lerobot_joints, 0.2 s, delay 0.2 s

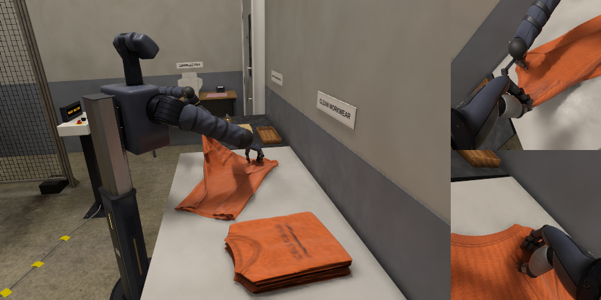R joints 59 25 -81 78 -154 75 -90, 634 -144 848, 1 3 -100, 88 -47 0, 36, tips 15 21 124, 21 73 125, 4 72 125, -12 72 122, -28 75 109. L joints 84 42 -86 119 73 -67 28, 452 64 1042, -9 11 -99, -62 78 14, 0, tips 14 -39 125, 22 -50 125, 5 -51 126, -13 -47 121, -28 -49 110. Torso joints 761. Base. Camera -505 -1146 1499, 63 69 -36, 72 -69 -5
{"right_j1.pos": 59.0, "right_j2.pos": 25.0, "right_j3.pos": -81.1, "right_j4.pos": 78.0, "right_j5.pos": -154.1, "right_j6.pos": 74.8, "right_j7.pos": -89.9, "right_grip.pos": 38, "right_thumb_x.pos": 14.9, "right_thumb_y.pos": 21.1, "right_thumb_z.pos": 124.5, "right_index_x.pos": 21.2, "right_index_y.pos": 72.7, "right_index_z.pos": 125.4, "right_middle_x.pos": 4.0, "right_middle_y.pos": 72.5, "right_middle_z.pos": 125.2, "right_ring_x.pos": -12.3, "right_ring_y.pos": 72.5, "right_ring_z.pos": 121.7, "right_little_x.pos": -27.7, "right_little_y.pos": 74.8, "right_little_z.pos": 109.3, "left_j1.pos": 84.3, "left_j2.pos": 42.0, "left_j3.pos": -85.5, "left_j4.pos": 119.4, "left_j5.pos": 73.3, "left_j6.pos": -66.6, "left_j7.pos": 28.0, "left_grip.pos": 0, "left_thumb_x.pos": 14.4, "left_thumb_y.pos": -39.1, "left_thumb_z.pos": 125.3, "left_index_x.pos": 21.7, "left_index_y.pos": -49.7, "left_index_z.pos": 125.5, "left_middle_x.pos": 4.8, "left_middle_y.pos": -50.7, "left_middle_z.pos": 126.4, "left_ring_x.pos": -12.9, "left_ring_y.pos": -46.8, "left_ring_z.pos": 121.2, "left_little_x.pos": -27.9, "left_little_y.pos": -49.0, "left_little_z.pos": 109.5, "t1.pos": 761.2, "forward.pos": 0.0, "left.pos": 0.0, "turn_left.pos": 0.0}

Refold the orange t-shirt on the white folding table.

{"right_j1.pos": 60.2, "right_j2.pos": 24.9, "right_j3.pos": -83.8, "right_j4.pos": 77.3, "right_j5.pos": -153.1, "right_j6.pos": 73.5, "right_j7.pos": -88.2, "right_grip.pos": 38, "right_thumb_x.pos": 15.0, "right_thumb_y.pos": 21.0, "right_thumb_z.pos": 124.3, "right_index_x.pos": 20.8, "right_index_y.pos": 72.7, "right_index_z.pos": 125.1, "right_middle_x.pos": 4.1, "right_middle_y.pos": 73.0, "right_middle_z.pos": 125.4, "right_ring_x.pos": -12.5, "right_ring_y.pos": 72.7, "right_ring_z.pos": 121.9, "right_little_x.pos": -27.8, "right_little_y.pos": 74.2, "right_little_z.pos": 109.6, "left_j1.pos": 84.3, "left_j2.pos": 42.0, "left_j3.pos": -85.5, "left_j4.pos": 119.4, "left_j5.pos": 73.4, "left_j6.pos": -66.7, "left_j7.pos": 28.0, "left_grip.pos": 0, "left_thumb_x.pos": 18.7, "left_thumb_y.pos": -72.1, "left_thumb_z.pos": 109.6, "left_index_x.pos": 19.1, "left_index_y.pos": -31.9, "left_index_z.pos": 117.8, "left_middle_x.pos": 5.0, "left_middle_y.pos": -39.7, "left_middle_z.pos": 120.4, "left_ring_x.pos": -12.9, "left_ring_y.pos": -46.6, "left_ring_z.pos": 121.1, "left_little_x.pos": -27.9, "left_little_y.pos": -49.7, "left_little_z.pos": 109.6, "t1.pos": 760.6, "forward.pos": 0.1, "left.pos": 0.0, "turn_left.pos": 0.0}
